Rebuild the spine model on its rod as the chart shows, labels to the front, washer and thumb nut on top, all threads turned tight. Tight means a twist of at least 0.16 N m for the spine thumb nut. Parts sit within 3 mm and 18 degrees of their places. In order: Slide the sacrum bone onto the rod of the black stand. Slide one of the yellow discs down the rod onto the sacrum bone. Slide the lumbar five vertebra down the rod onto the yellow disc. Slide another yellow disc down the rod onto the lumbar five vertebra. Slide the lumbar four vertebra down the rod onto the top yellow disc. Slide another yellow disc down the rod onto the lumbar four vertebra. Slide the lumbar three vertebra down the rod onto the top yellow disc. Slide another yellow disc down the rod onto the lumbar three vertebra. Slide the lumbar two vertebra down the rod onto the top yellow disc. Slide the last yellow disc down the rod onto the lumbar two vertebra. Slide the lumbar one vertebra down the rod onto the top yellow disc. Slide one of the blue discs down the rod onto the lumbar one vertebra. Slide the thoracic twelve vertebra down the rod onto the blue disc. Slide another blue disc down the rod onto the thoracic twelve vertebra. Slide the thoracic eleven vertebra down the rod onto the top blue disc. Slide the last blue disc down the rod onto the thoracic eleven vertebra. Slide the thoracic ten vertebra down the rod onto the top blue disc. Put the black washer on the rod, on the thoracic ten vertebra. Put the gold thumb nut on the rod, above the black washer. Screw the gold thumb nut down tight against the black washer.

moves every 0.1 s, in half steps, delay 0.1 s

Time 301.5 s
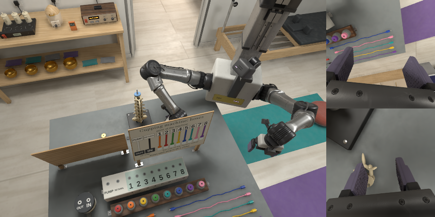C557 R524803424459586530554497584054e497722465 L629721342500600500598500479094e690706386

R502498488496500501500
R504496473494500503500
R506492455
R507490447
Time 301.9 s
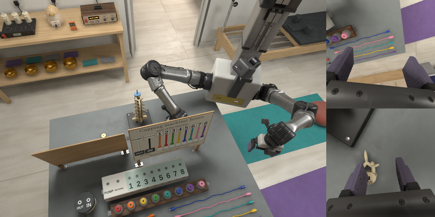C557 R524803422458587528554499584054e498721463 L629721342500600500598500479094e690706386

R506492453
R504494469
R502496486
R499500496
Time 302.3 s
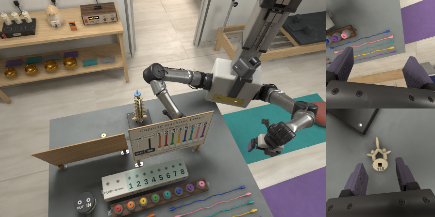C557 R525801412458586528554500584054e503718455 L629721342500600500598500479094e690706386

hold
hold
R496514503498500500500
R491528505
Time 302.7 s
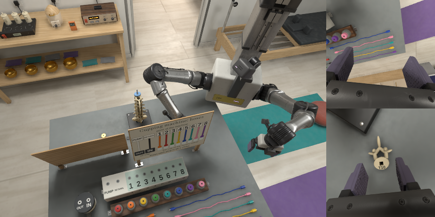C557 R525801411458587527554500584054e503718454 L629721342500600500598500479094e690706386

R487538508
R489542506500502500500
R493538505e489524493
R494528503
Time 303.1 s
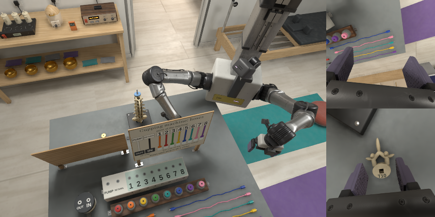C557 R523810413458587527555500584054e501722453 L629721342500600500598500479094e690706386

R496516503
hold
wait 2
R500500500500500500470
hold
